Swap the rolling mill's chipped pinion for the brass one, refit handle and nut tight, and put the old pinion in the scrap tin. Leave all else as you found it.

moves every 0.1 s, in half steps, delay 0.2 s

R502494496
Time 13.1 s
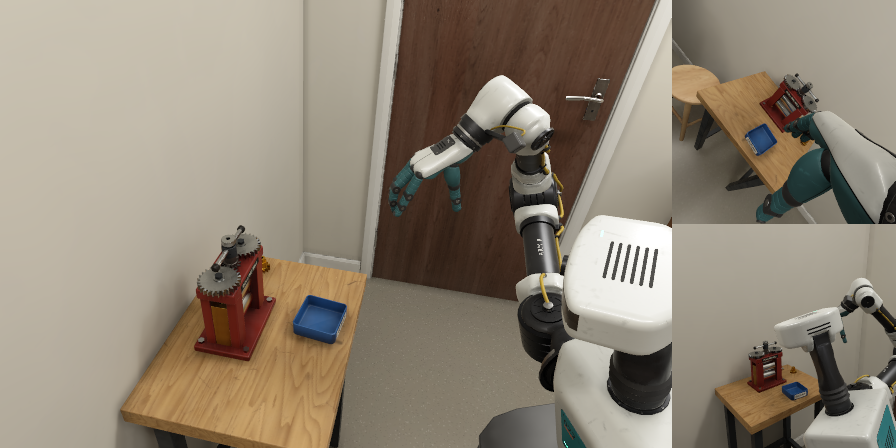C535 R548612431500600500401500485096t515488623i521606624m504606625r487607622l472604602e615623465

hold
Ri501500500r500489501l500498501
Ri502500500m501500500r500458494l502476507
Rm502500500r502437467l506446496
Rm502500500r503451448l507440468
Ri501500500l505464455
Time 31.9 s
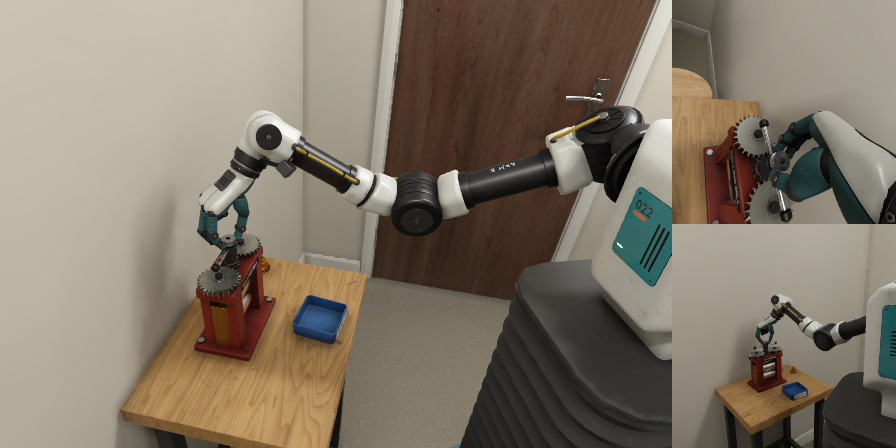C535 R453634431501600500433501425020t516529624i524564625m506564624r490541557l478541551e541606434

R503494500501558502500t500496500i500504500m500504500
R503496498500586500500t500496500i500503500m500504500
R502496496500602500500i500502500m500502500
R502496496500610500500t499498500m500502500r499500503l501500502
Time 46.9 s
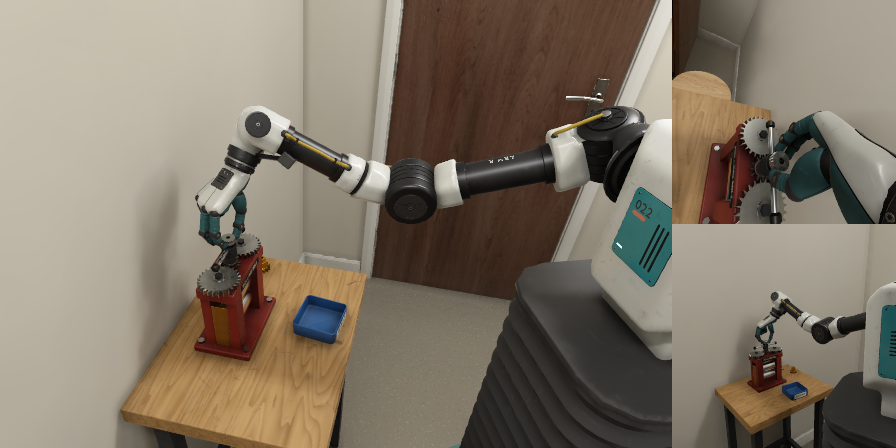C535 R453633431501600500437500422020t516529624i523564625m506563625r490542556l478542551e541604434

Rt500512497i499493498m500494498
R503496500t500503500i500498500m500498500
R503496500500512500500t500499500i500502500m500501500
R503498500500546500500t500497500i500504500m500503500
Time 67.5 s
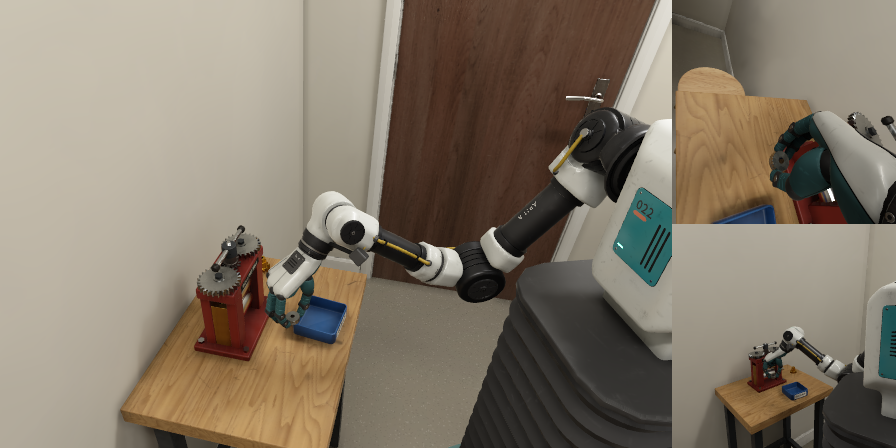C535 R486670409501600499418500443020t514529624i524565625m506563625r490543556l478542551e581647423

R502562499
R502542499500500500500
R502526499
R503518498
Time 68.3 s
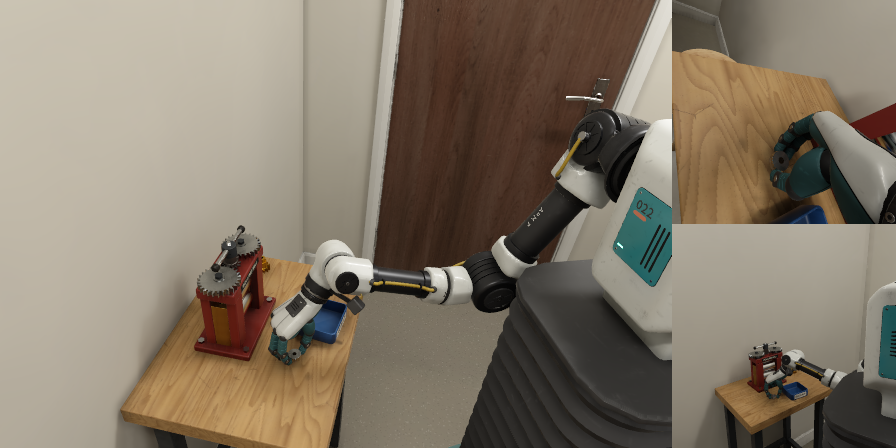C535 R487691408500600500416500446020t514529624i524565625m506563625r490543556l478542551e585649421

hold
Rt501514496i499492498m500493497
Rt500504499i500498499m500498499
Rt500499500i500501500m500501500
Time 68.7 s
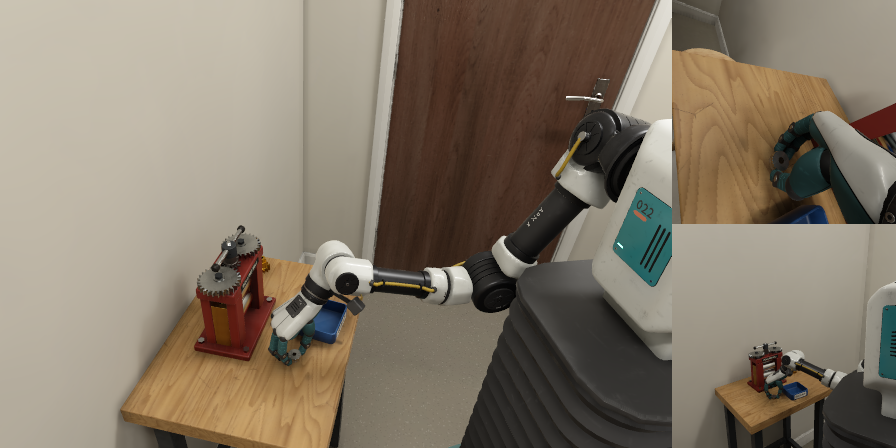C535 R487691408500600500416500446020t514529624i524565625m506563625r490543556l478542551e585649421

Rt500497500i500504500m500503500
Rt500495500i500506500m500506500
Rt500493500i500507500m500509500r500499502l500500503
R502496499t501496500i500504500m500506500r500498506l500499504
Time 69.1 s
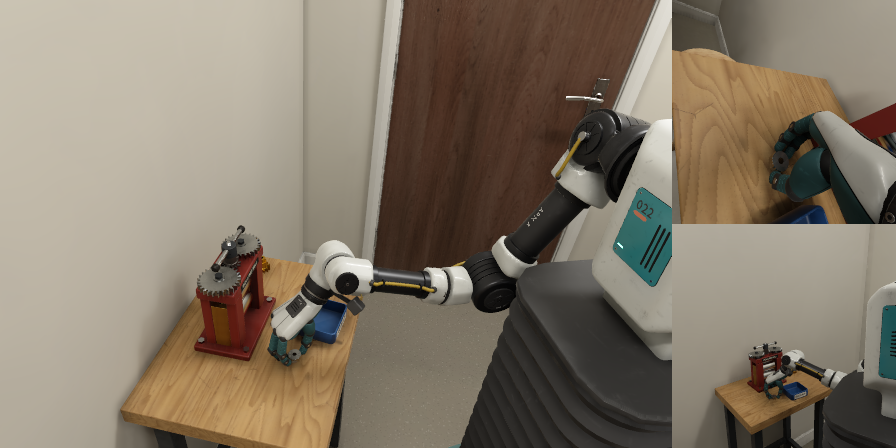C535 R487691408500600500416500446030t514524624i524570625m506568625r490543556l478542551e585649421

Rr500499504l501497506
R502492499r500499506l501498503
R502484499r500499505l500500502
R502476499r500498503l500500502
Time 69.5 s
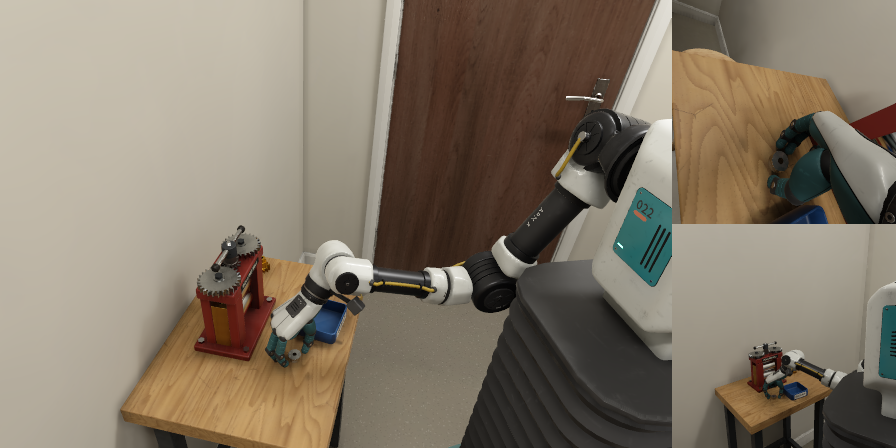C535 R487691408500600500416500446037t515521624i524573625m506573625r490541562l478540556e585649421

R502468499r500500502
R502458499t500499500m500501500r500500501
R502440499l501500501
R500420500500506500500i499501500
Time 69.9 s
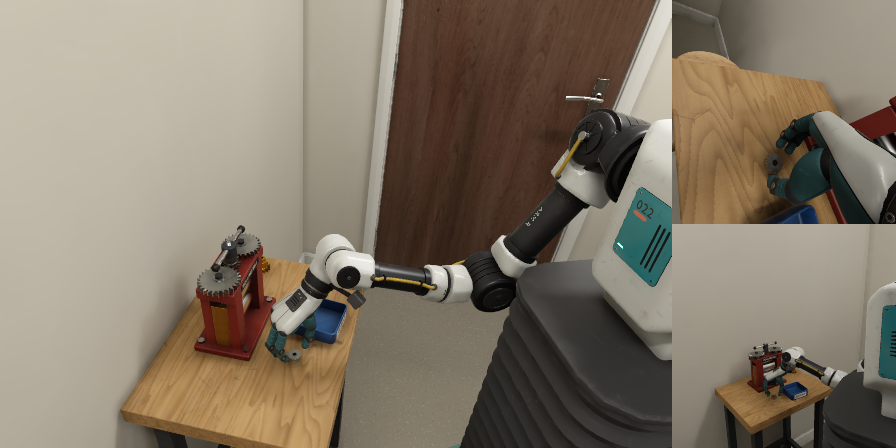C535 R487684408500600500416500446037t515521624i524573625m506573625r490540566l478540558e584648422

R497400502500520500500
R495390504500532500500l500499501
R493386508500536500500
R488386514500536500500
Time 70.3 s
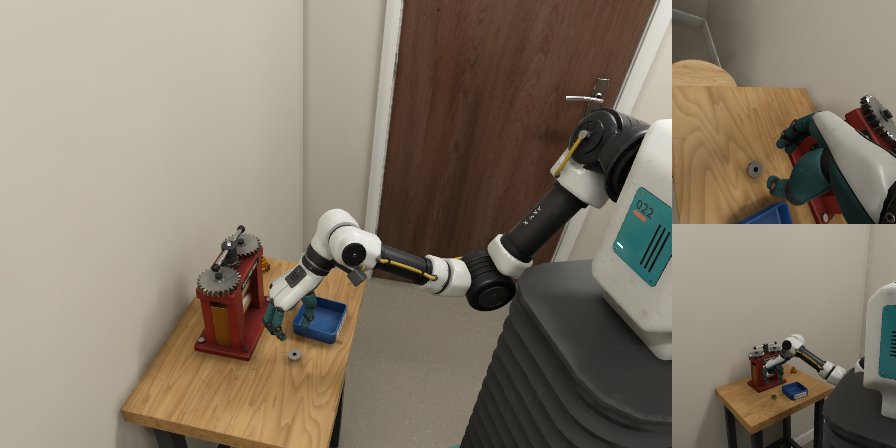C535 R486663409500600500409500460038t515520624i523573625m506574625r490540566l478539559e580647420

R480388520502536499500
R473394527502536499500
R466398535500536500500
R455406543500536500500
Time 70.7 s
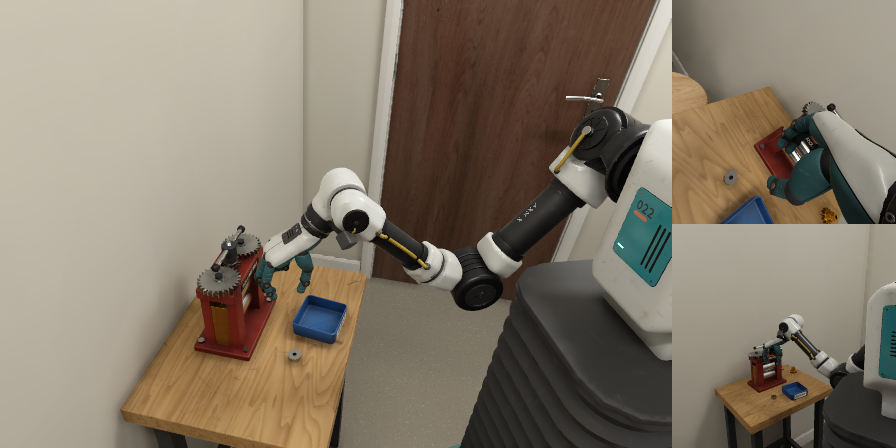C535 R481641414500600500401500485038t515520624i523574625m506574625r490540566l478539560e569641416

R440420546500536500500
R427438549503536500500
R415464547503534500500
R415490542501526502500
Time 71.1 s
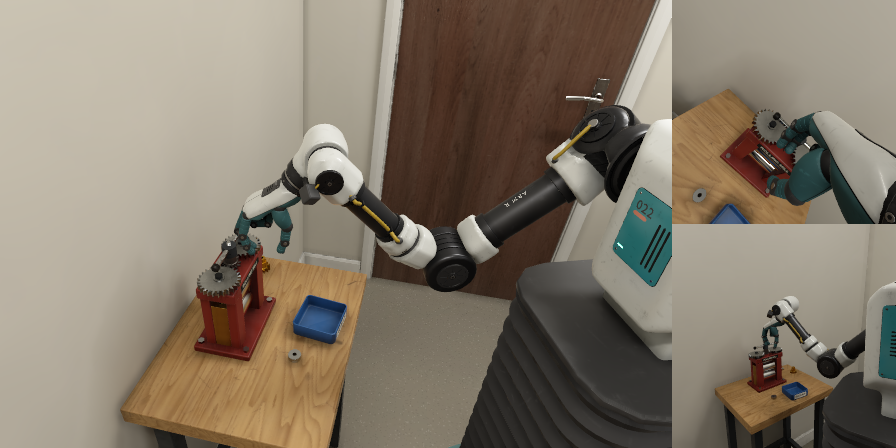C535 R469627423500600500400500508038t515520624i523574625m506574625r490540566l478539560e555628418

R430514533501514502500
R452532523
R479542508
R497542500
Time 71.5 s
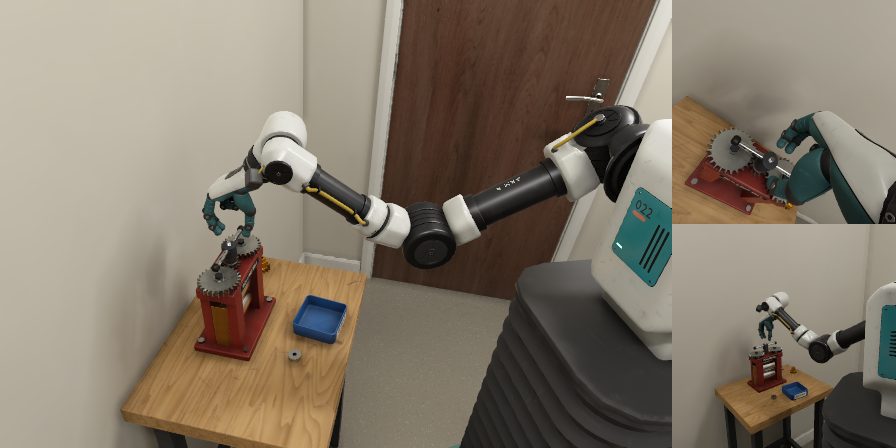C535 R454629431501600500402501521038t515520624i523574625m506574625r490540566l478539560e547619420

R505536496
R503524498t500505500i500491500m500490500
Ri500490500
Rt500505500i500495500m500495500
